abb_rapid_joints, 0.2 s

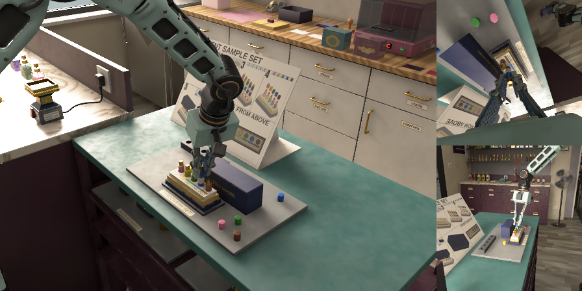R joints 25 40 20 98 13 44 -98, 558 9 104, 7 36 -93, -98 19 0, 14. Torso joints 422. Camera 90 -673 645, 52 69 -50, 80 -60 1
MoveAbsJ [24.5,40.4,19.6,97.7,12.7,43.8,-97.9], vmax, fine, tool0;
g_MoveTo 14.5;
Set_torso [422.1];

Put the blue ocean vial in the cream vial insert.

MoveAbsJ [24.5,41.0,19.5,97.9,12.6,43.1,-98.0], vmax, fine, tool0;
g_MoveTo 7.7;
